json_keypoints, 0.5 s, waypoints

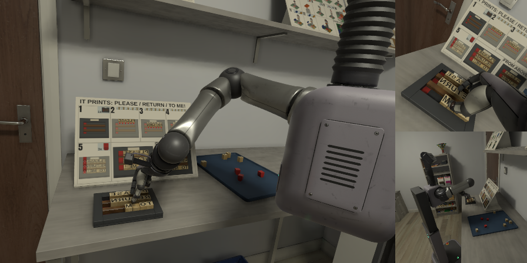R 476 10 54, 21 25 -95, 77 -63 0, 17, tips 14 21 104, 13 62 105, 6 38 53, -9 36 47. Base. Camera 74 439 379, 46 -86 -23, -86 -49 10
{"arm": {"points": [451.5, -20.0, 167.9, 462.1, 21.5, 54.3, 490.6, -1.8, 54.4], "thumb": [14.1, 20.8, 104.1], "index": [13.3, 62.4, 105.3], "middle": [5.7, 38.1, 52.9], "ring": [-9.1, 36.4, 47.1]}, "base": [0.0, 0.0, 0.000]}

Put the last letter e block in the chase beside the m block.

{"arm": {"points": [450.1, -147.7, 223.8, 445.7, -119.7, 105.9, 473.2, -142.0, 104.9], "thumb": [13.9, 20.2, 104.0], "index": [12.3, 59.2, 105.3], "middle": [4.7, 37.1, 61.5], "ring": [-8.0, 34.3, 54.8]}, "base": [0.0, 0.1, 0.000]}
